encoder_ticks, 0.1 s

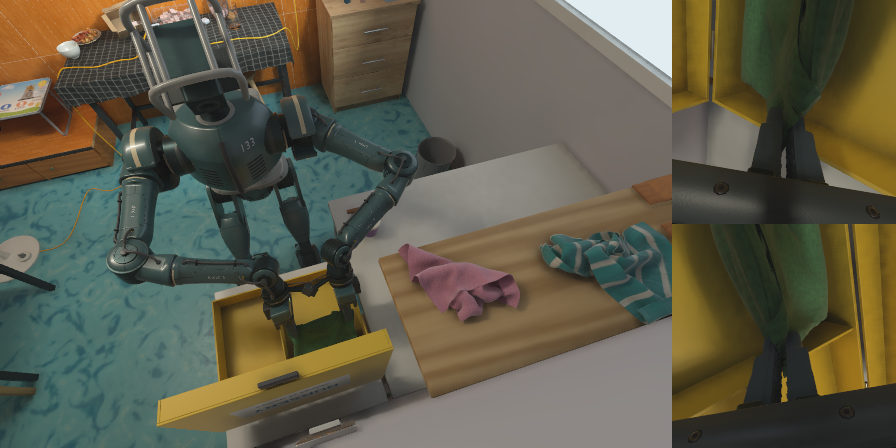R joints 91 7 -99 83 60 -70 -6, 563 52 870, 53 9 -84, 85 -2 53, 6. L joints 85 48 -92 105 57 -68 -28, 563 206 870, 54 -2 -84, -84 2 -54, 6. Torso joints 317. Base. Camera 759 140 1730, -49 12 -86, 28 96 -3
3080,2130,917,2995,2730,1254,1976,6,3012,2598,1005,3237,2697,1275,1729,6,317,0,0,2048

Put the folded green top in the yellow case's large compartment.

3067,2117,909,2991,2763,1233,1967,5,2992,2611,1003,3247,2729,1280,1724,6,316,0,0,2048
